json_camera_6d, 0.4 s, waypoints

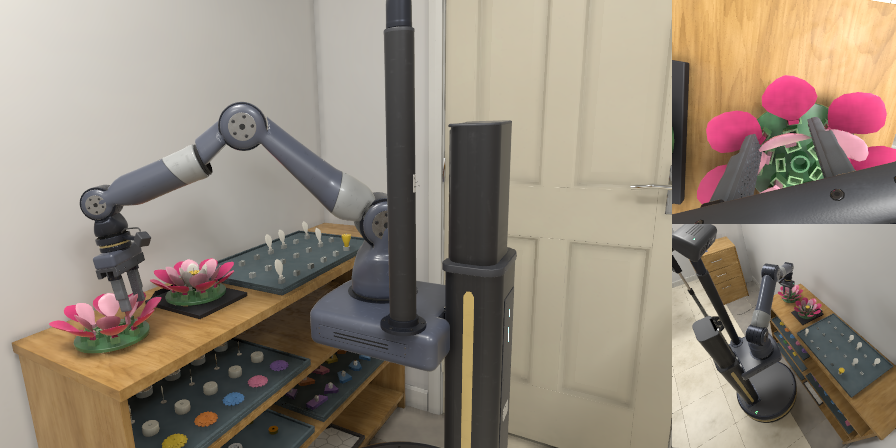R -448 169 1032, 19 96 21, -11 23 -97, 46. Base. Camera 468, -4 -97 -22
{"arm": {"position": [-0.448, 0.169, 1.032], "rotation": [0.976, -0.163, -0.147, -0.108, 0.230, -0.967], "gripper": 0.046}, "base": [0.000, 0.000, 0.000]}

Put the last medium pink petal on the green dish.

{"arm": {"position": [-0.446, 0.184, 1.035], "rotation": [0.976, -0.162, -0.147, -0.108, 0.229, -0.967], "gripper": 0.045}, "base": [0.000, 0.000, 0.000]}
